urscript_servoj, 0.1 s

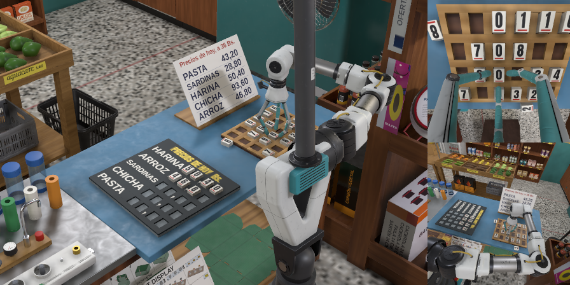R joints 85 78 -74 99 -92 95 -42, 490 -421 43, 0 0 -100, -46 -89 0, 42, tips 0 -27 199, 24 14 200, -24 13 199. Torso joints 255. Base. Camera -830 1106 1383, 60 -56 -57, -67 -74 1
servoj([1.4857, 1.3552, -1.2829, 1.7230, -1.6099, 1.6636, -0.7363])
rq_move(193)
set_thumb([0.000, -0.027, 0.199])
set_index([0.024, 0.014, 0.200])
set_middle([-0.024, 0.013, 0.199])
set_torso([0.255])
set_base([0.000, 0.000, 0.0000])

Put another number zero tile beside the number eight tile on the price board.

servoj([1.5126, 1.3594, -1.3489, 1.7254, -1.6087, 1.6243, -0.7418])
set_thumb([0.000, -0.027, 0.200])
set_base([0.000, 0.000, 0.0001])
